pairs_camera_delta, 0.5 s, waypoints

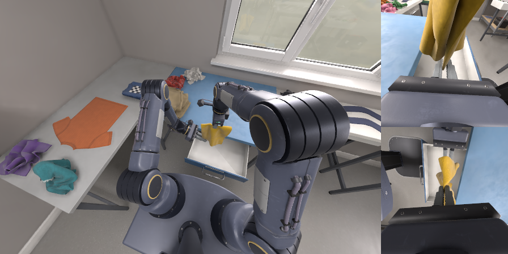R 128 -8 660, 0 56 83, 15 -82 55, 4. L 94 78 825, 88 45 15, -31 79 -52, 10. Base. Camera 1556, 0 -56 -83

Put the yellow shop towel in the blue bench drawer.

R: position x=+0 y=+0 z=+0 rotation rx=+0.0 ry=+0.0 rz=-0.1 grip=-4 | L: position x=-57 y=-29 z=-8 | base forward=+0 left=+0 turn_left=+0.0
